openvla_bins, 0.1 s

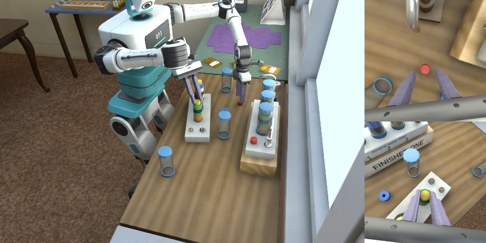R 68 -101 1302, 31 93 22, -87 37 -32, 25. L 306 -129 1476, 7 75 66, 16 64 -75, 52. Base. Camera 946, -7 -75 -66

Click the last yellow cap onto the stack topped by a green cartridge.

128 129 129 128 128 128 3 128 128 128 128 128 128 105 128 128 128
